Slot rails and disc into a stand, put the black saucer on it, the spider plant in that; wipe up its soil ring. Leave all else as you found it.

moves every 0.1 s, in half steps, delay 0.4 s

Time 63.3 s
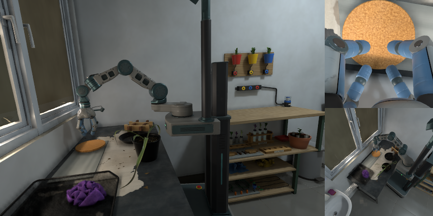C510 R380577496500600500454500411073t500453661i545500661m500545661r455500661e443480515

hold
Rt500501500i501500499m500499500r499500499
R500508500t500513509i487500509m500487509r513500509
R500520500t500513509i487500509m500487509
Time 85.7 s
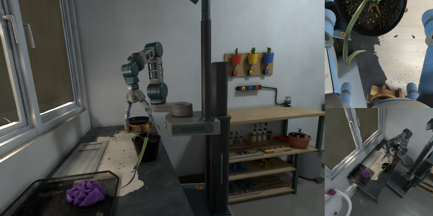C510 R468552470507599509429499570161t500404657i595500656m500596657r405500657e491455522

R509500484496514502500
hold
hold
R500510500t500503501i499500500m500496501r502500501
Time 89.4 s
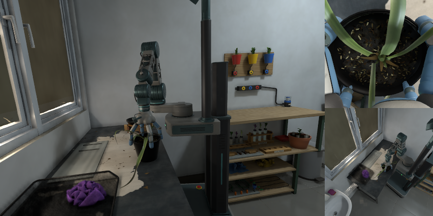C510 R476579457500600500462499593144t500417658i584500658m500579659r416500658e486458501

R406456538500494500500i474499503r526499503
R410462552500490500500i474499503r526499503
R418462564499486502500i474499503r525499503
R426462573500484503500i474498503r525498503
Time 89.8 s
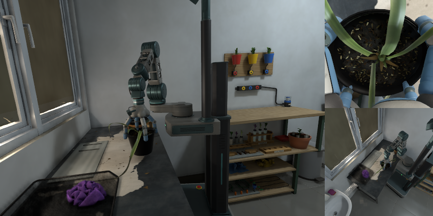C510 R467569459500600500460500592144t500417658i584500658m500579659r416500658e486456508

R431464580502484501500i474498503r525498503
R438466587502484501500i474498503r525498503
R444470592500482500500i474498504r525498504
R453472597500480500500i474498504r525498504
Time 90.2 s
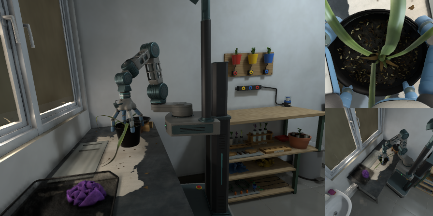C510 R448562470500600499453501588144t500417658i584500658m500579659r416500658e484456516

R460476601502478501500i474498504r525498504
R468480604502478501500i474498503r525498503
R475484608502476501500i474498503r525498503
R479486609500476500500i474497503r525497503
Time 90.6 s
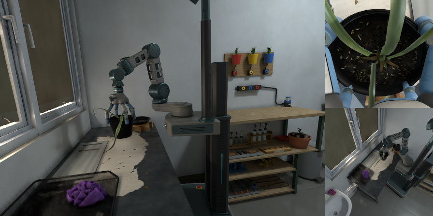C510 R435556489500600500442501581144t500417658i584500658m500579659r416500658e485456526

R483488607500476500500i474497504r525497504
R488490609502476501500i474497504r525497504
R494492611502474501500i474497504r525497504e513502543
R499492611500474500500i474497503r525497503
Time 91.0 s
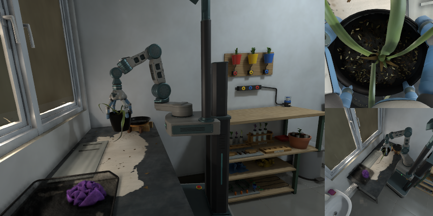C510 R429553511500600500428500570144t500417658i583500658m500579659r416500658e488456535

R504494612500472500500i474497503r525497503
R509496609502470501500i474497503r525497503
R516496604502468501500i474497503r525497503
R523496602502464501500i474496504r525497504
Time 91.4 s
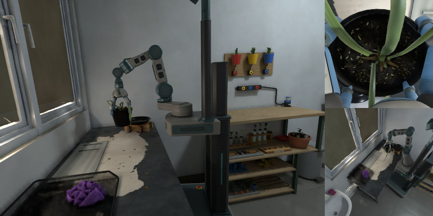C510 R427552537500600499415500553144t500417658i584500658m500579659r416500658e492456545

R531498593503462500500i474496504r525496504
R536498584501462498500i474496503r525496503
R539498574501462498500i474496503r525496503
R539498571500464500500i474496503r525496503
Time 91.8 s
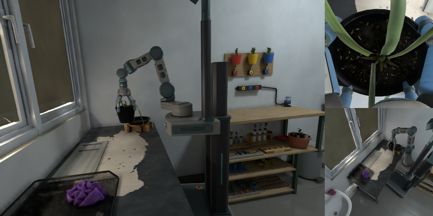C510 R429552557500600499406500535144t500417658i583500658m500579659r416500658e494456551

R542500568502464501500i474496503r525496503
R541498565502464501500i474496504r525496504
R537498556501468498500i474496504r525496504
R527498539501474498500i474496503r525496503
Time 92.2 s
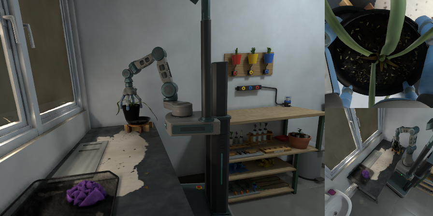C510 R438552576500600499400500504144t500417658i583500658m500579659r416500658e500457558

R514496523500486500500i474496503r525496503
R506496508500494500500i474496503r525496503
Ri474495503r525495503
R500496497i474495504r525495504
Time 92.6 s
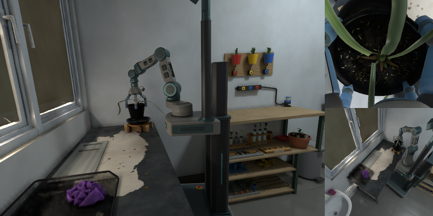C510 R444553587500600500401500483143t500417658i584500658m500580658r417500658e504457561

Ri474495504r524495504
Ri474495504r525495504
Ri474495503m500477502r525495503
R500500500i474495503r525495503
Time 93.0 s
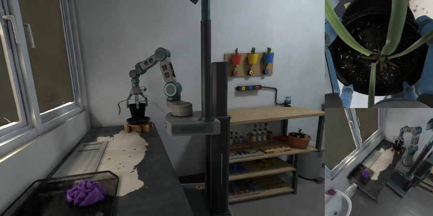C510 R446553589500600500402500479143t500417658i584500658m500580658r417500658e505457562

R500512500i474495503r525495503
R501524498i474495503r525495503
R501534498i474495504r524495504
R500532500i474495504r524495504
R500526500i474495504r524495504
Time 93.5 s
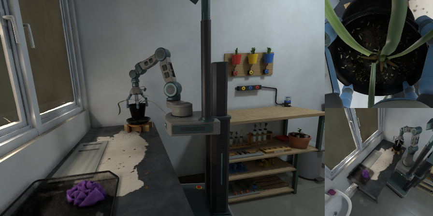C510 R446553589500600500402500479143t500417658i584500658m500580658r417500658e505457562

R500516500i474495503m500478502r525495503
R501512498i474495503r525495503
R501508498i474495503r525495503
Ri474495504r524495504
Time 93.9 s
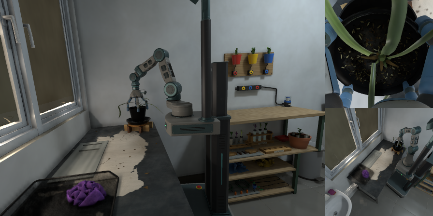C510 R446561589500600500402500479143t500417658i584500658m500580658r417500658e502458564

Ri474495504r524495504
Ri474495504r524495504
Ri474495504m501478503r524495504
R500496500500500500500i474495504m501478503r524495504
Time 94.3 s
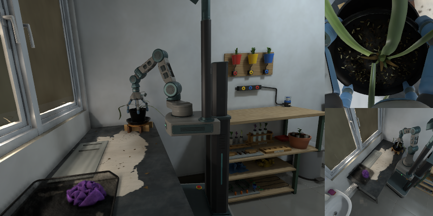C510 R446564589500600500402500479143t500417658i584500658m500580658r417500658e500458564

Ri474495504m501478503r524495504
Ri474494503r524494503
Ri473494503m501478502r524494503
Ri474494503m501478502r524494503
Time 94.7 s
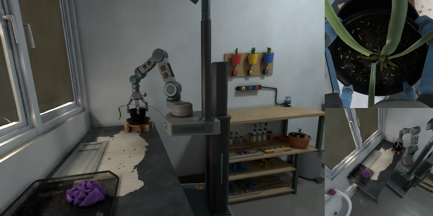C510 R446564589500600500402500479144t500417658i584500658m500580658r417500658e500458564

R500500500t500510502i486497503m500488502r513497503
Rt500501500i499500500m500499500r501500500
Rt500498500i502500500m500502500r498500500
Rt500496500i504500500m500504500r496500500
